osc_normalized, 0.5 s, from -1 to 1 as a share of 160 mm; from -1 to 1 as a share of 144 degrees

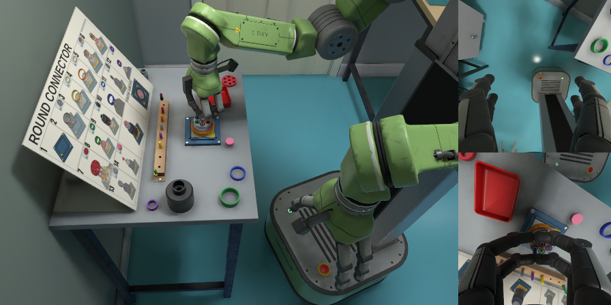R 456 -245 63, 3 0 -100, -16 99 -1, 0, tips 18 -7 130, 18 6 130, -18 7 126, -18 -6 126. L 402 202 176, 0 0 -100, 0 -100 0, 126, tips 18 74 147, 18 -74 147, -18 -74 147, -18 74 147. Base. Camera 667 343 749, -26 -52 -81, -92 40 4

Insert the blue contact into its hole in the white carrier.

[0.030, -0.001, 0.152, 0.000, 0.000, 0.000, 0.86, 0.000, -0.054, 0.008, 0.000, 0.066, 0.014, 0.000, 0.058, 0.010, 0.000, -0.066, 0.014, 0.008, -0.003, -0.003, 0.000, 0.000, 0.000, -1.00, 0.000, 0.000, 0.000, 0.000, 0.000, 0.000, 0.000, 0.000, 0.000, 0.000, 0.000, 0.000, 0.000, 0.000, 0.000]
